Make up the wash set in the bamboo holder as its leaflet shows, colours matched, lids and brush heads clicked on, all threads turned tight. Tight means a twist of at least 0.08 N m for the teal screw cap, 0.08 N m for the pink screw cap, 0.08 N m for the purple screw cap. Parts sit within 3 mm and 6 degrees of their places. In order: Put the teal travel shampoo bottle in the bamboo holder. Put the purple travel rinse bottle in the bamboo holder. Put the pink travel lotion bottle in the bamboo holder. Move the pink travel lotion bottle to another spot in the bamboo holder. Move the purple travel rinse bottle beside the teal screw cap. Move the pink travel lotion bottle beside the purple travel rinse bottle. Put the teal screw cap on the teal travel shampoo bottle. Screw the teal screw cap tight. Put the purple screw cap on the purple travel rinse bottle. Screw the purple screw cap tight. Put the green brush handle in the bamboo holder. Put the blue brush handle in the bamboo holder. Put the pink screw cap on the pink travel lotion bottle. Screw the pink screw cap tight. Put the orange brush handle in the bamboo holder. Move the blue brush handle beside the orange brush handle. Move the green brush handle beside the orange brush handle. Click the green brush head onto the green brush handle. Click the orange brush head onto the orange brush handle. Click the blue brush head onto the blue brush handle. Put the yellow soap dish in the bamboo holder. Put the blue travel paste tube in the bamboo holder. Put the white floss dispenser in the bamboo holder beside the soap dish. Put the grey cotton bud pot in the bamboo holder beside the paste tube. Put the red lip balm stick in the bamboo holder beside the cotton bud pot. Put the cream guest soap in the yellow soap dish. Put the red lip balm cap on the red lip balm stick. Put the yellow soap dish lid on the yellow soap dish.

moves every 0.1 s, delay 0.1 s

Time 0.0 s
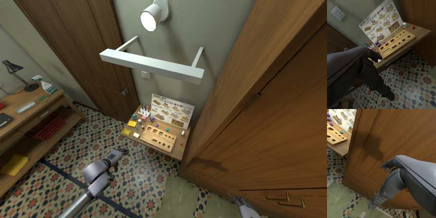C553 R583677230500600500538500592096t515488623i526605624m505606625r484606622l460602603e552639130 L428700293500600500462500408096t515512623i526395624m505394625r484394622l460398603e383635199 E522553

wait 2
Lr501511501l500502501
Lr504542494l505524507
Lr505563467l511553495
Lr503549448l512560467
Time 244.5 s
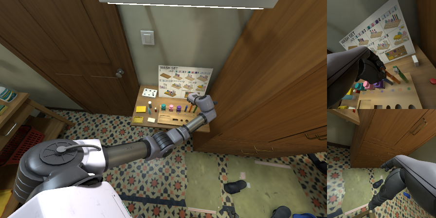C560 R578693193500600500571500570096t515488623i526605624m505606625r484606622l460602603e506634117 L556668360503600508519507402003t515461624i522439626m505448625r488457556l472459551e499626277 E545560

hold
hold
hold
L500504499t505480492i498520492m500502499
L500507499t505474488i498523490m500505497
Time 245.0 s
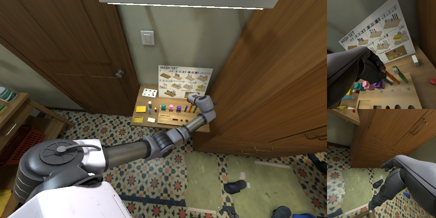C560 R578693194500600500571500570096t515488623i526605624m505606625r484606622l460602603e506634117 L557669360503600508519508402002t515461624i522439626m505448625r488457556l472459551e499626277 E545560

L500508498
L499509498t506473488i498524490m500504498
L499511498
L499512497499500500500
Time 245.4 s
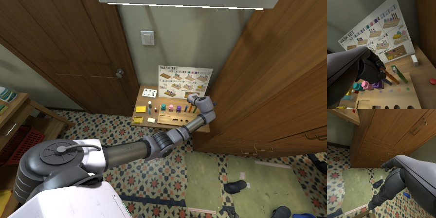C560 R578693194500600500571500570096t515488623i526605624m505606625r484606622l460602603e506634117 L557670360503600509519508402001t514460624i522439626m505449624r488457556l472459551e499626277 E545560

L498511497
hold
L498505498
L498503498
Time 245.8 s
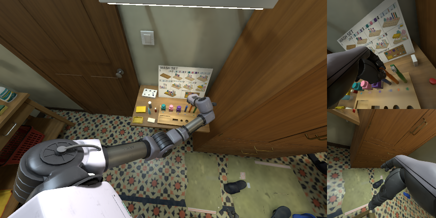C560 R578693194500600500571500570096t515488623i526605624m505606625r484606622l460602603e506634117 L557671360504600509519508402001t514460624i522439626m505449624r488457556l472459551e499627277 E545560

hold
L499503499
Li498525489m500503499
hold
L500500499500500500500
hold
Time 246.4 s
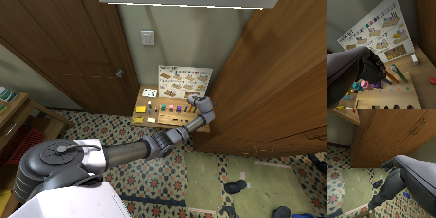C560 R578693194500600500571500570096t515488623i526605624m505606625r484606622l460602603e506634117 L557671360503600508519508402001t514460624i522439626m505449625r488457556l472459551e499627277 E545560

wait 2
L499502500t506478491i498521492
L499503499t502490497i499510497m500501500
L499503499499500500500t499500500i500499500m500499500
Lt500501500
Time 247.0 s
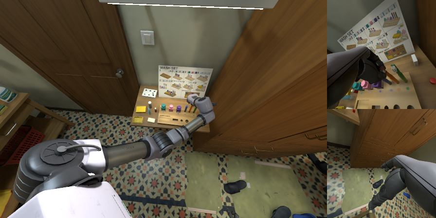C560 R578693194500600500571500570096t515488623i526605624m505606625r484606622l460602603e506634117 L557671359503600509519508402002t514461624i522438626m505449625r488457556l472459551e499627277 E545560

Li500499500m500499500
Lt500501500m500499500
Lt500502500i500498500m500497500
Lt500506499i501495499m500492500r500501502l500501502
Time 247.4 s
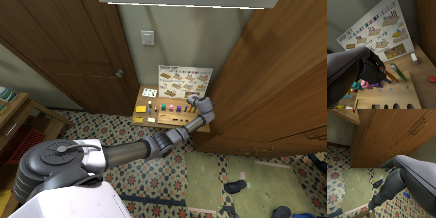C560 R578690195500600500571500570096t515488623i526605624m505606625r484606622l460602603e506631119 L555669361503600508520507402006t514463624i522436626m505448625r488457556l472459551e498625278 E545560

Lt501509499i501493499m500488500r500501505l501502505
Lt501508500i500496499r500501505l501502506
Li500499500m500494501r500501505l500502505
Li500502500r500501505l500501503
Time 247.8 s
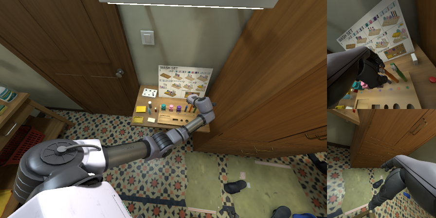C560 R578693193500600500571500570096t515488623i526605624m505606625r484606622l460602603e506634117 L557671359503600508519507402023t515471624i523430625m505436625r488458561l473462557e499627277 E545560

Li500503500r500501504l500500502
Li500503500r500501503
Ll500500501
hold
hold
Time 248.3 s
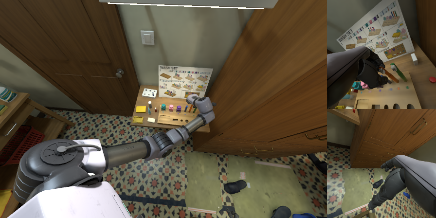C560 R578693193500600500571500570096t515488623i526605624m505606625r484606622l460602603e506634117 L557671359503600508519507402024t515473624i522434625m505435625r489460566l473462559e499627277 E545560

L499488499
L495478501t500501500i500499500m500499500
L477483511
L457498524499501501500m500499500
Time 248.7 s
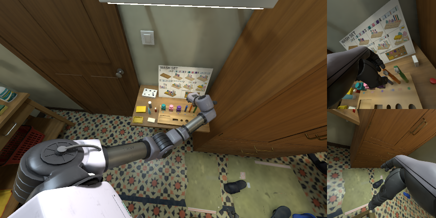C560 R578693193500600500571500570096t515488623i526605624m505606625r484606622l460602603e506634117 L555666360504600508519507402024t515473624i522434625m505434626r489460566l473462560e499627276 E545560

L445509531498501501500
L444513534498501501500
L445515533498501501500
L445515532499501501500
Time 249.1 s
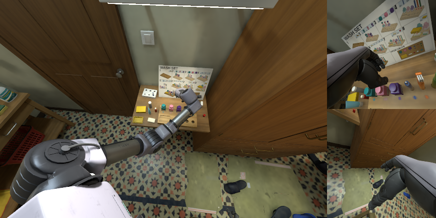C560 R578690195500600500571500570096t515488623i526605624m505606625r484606622l460602603e506631119 L532667374503600505518505402025t515474624i522433625m505433626r489460566l473462560e486632283 E545560

L444515533499501501500
L444516533499501501500
L445516533499501501500
L445516533499501501500
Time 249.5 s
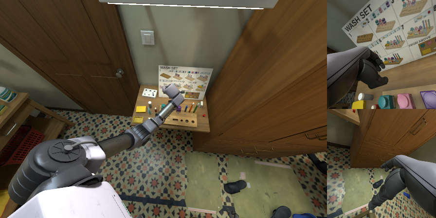C560 R578690195500600500571500570096t515488623i526605624m505606625r484606622l460602603e506631118 L509674387501600503516503401025t515474624i522433625m505433626r489460566l473462560e470637292 E545560

L446516532498501501500
L446516532
L449517530499501500500
L456517526499502500500
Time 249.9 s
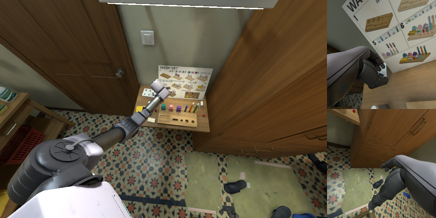C560 R578693194500600500571500570096t515488623i526605624m505606625r484606622l460602603e506634117 L488683399500600501514501401026t515474624i522433625m505433626r489460566l473462560e455638301 E545560

L470517518
L483515510
L494511503
L497506501
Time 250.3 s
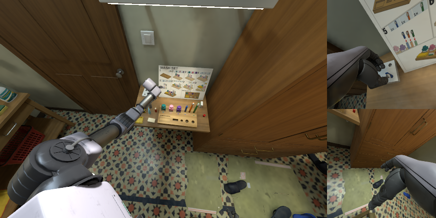C560 R578690195500600500571500570096t515488623i526605624m505606625r484606622l460602603e506631119 L476687407501600500513500401026t515474624i522433625m505433626r489460566l473462560e447633307 E545560

hold
L500500501500500501500
hold
hold
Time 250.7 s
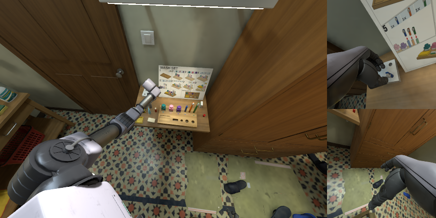C560 R578690195500600500571500570096t515488623i526605624m505606625r484606622l460602603e506632119 L475688407500600500513500401026t515474624i522433625m505433626r489460566l473462560e448633307 E545560

hold
L501508500500499500500
L501516500500498499500
L501519500500498499500
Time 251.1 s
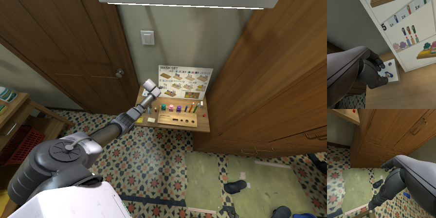C560 R578690195500600500571500570096t515488623i526605624m505606625r484606622l460602603e506632119 L475690407500600500514500401026t515474624i522433625m505433626r489460566l473462560e448633307 E545560

L500516500t500499500i500502500m500502500
L500511500t500495500i500505500m500506500
L500506500
Lt500496500i500505500m500506500
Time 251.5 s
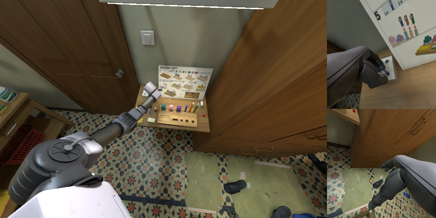C560 R578693193500600500571500570096t515488623i526605624m505606625r484606622l460602603e506634117 L477698406501600500515500401019t515471624i522436625m505437626r489460566l473462560e452634307 E545560

Lt500496500i500505500m500506500
Lt500496500i500505500m500506500
Lt500496500i499505500m500506500
Lt500501500i500501500m500506500
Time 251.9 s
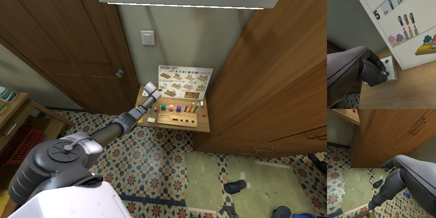C560 R578693193500600500571500570096t515488623i526605624m505606625r484606622l460602603e506634117 L477698406501600500515500401010t515467624i521441626m505444626r489460566l473462560e452634307 E545560

Lt501494498i500504498m500503498r500500499l500500499
Lt502486495i499507497m500504496r500500497l500500497
hold
L500498500m500502499r500500497l500500497
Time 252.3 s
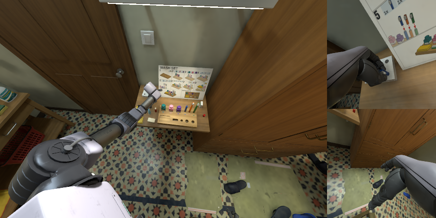C560 R578693193500600500571500570096t515488623i526605624m505606625r484606622l460602603e506634117 L477698406501600500515500401005t515465624i521441625m505449624r489460564l473462558e452634307 E545560

L500488500i499510497r500500497l500500498
L503477498t502489497l500500498
L516471489501499500500t502488497r500500497l500500498
L532471479t502487496i499511496l500499498
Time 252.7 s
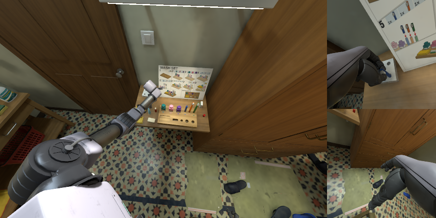C560 R578690195500600500571500570096t515488623i526605624m505606625r484606622l460602603e506631119 L476690407500600500516500401004t515464623i521441626m505449624r489460561l473462555e449633307 E545560

L545473472500499500500t502486495i499512495m500503499r500499497l500499498
L550475470500499500500t502484495i499514495l500499498
L551477470500498500500t503484494r500499498l500499498
L551478469500498500500m500503499r500499498
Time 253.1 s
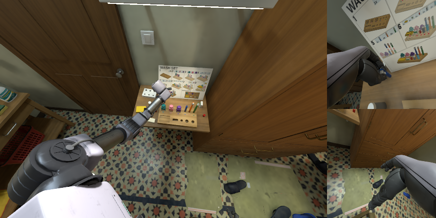C560 R578693194500600500571500570096t515488623i526605624m505606625r484606622l460602603e506634117 L495681395501600502517502401003t514463624i521441626m505449624r488459558l473461552e457638299 E545560

L552478468i499515495l500499499
L551478469500499500500
L551478469501498499500
L549478470
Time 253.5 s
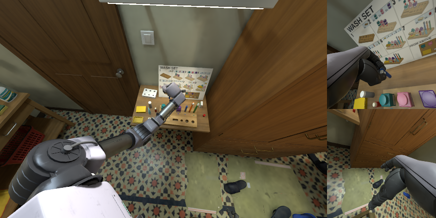C560 R578690195500600500571500570096t515488623i526605624m505606625r484606622l460602603e506632119 L515670383501600502520502402003t514463623i521441626m505450624r488458556l472460551e471636292 E545560

L549479470500499500500
L549480470500499500500
L547483471500499500500
L540488475500499500500
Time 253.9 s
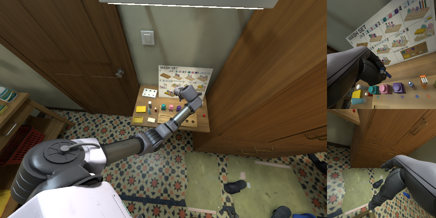C560 R578690195500600500571500570096t515488623i526605624m505606625r484606622l460602603e506632119 L535661370502600503522503402003t514463623i521441626m505450624r488458556l472460551e487631284 E545560

L528496483500499500500
L516503490
L507506495i499516494m500501500r500499500
L503503498
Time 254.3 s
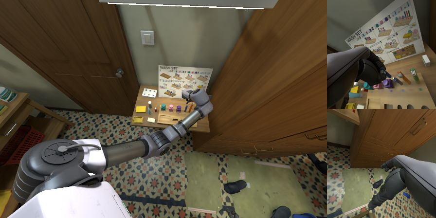C560 R578693193500600500571500570096t515488623i526605624m505606625r484606622l460602603e506634117 L547662362501600504522503403003t514463623i521441626m505450624r488458556l472460551e496629279 E545560

hold
hold
hold
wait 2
L500501499503501500500
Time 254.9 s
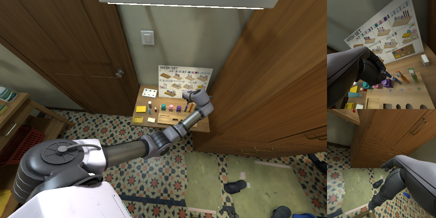C560 R578690195500600500571500570096t515488623i526605624m505606625r484606622l460602603e506632119 L546660364501600503523503403003t514463623i521441626m505449625r488457556l472460551e495626280 E545560

L501502497507503500500
L501503496507503500500
L500504497
L500504500
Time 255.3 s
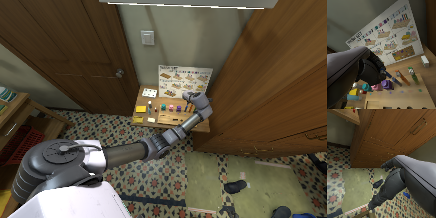C560 R578693193500600500571500570096t515488623i526605624m505606625r484606622l460602603e506634117 L548663361502599510519510402003t514463623i521441626m505449625r488457556l472460551e495631275 E545560

L500504501
L500505500
L500505499t504485495i499517493
L500505500
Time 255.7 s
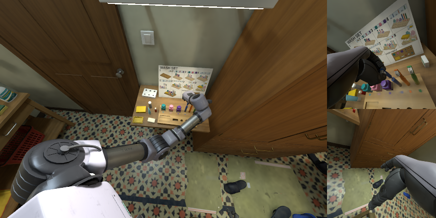C560 R578693193500600500571500570096t515488623i526605624m505606625r484606622l460602603e506634117 L548665361502599511519511402003t514463623i521441626m505449625r488457556l472460551e494632275 E545560

L500505500
L500506500
L500506500m500499500
L500505500
